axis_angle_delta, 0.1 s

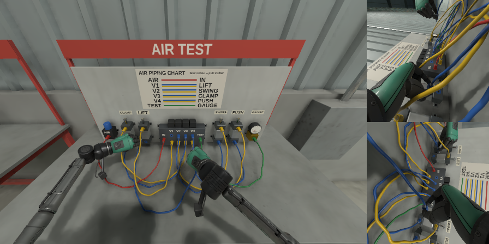R 463 -83 971, 62 -46 -64, 59 81 -1, 2, tips 15 33 124, 16 57 125, 6 45 63, -10 41 57, -22 42 51. L 601 235 941, 76 -31 -57, 0 88 -47, 3, tips 15 -33 124, 16 -58 125, 7 -45 63, -10 -43 56, -22 -42 51. Base. Head 0 30. Camera 115 0 1395, 84 0 -54, 0 -100 0

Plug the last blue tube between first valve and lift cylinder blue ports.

right position: 3.1 4.3 2.0; rotation: 0.05 0.01 1.00 9.5; gripper: 0.0; thumb: 0.2 1.9 -0.7; index: 0.3 -1.7 -0.7; middle: 0.0 0.0 0.0; ring: 0.0 0.1 -0.1; little: 0.0 0.0 0.0
left position: 0.0 0.0 0.0; gripper: 0.0; thumb: 0.1 -0.9 -0.3; index: 0.1 0.9 -0.3; middle: 0.0 0.0 0.0; ring: 0.0 0.0 0.0; little: 0.1 0.1 0.1
head: 0.2 -0.1
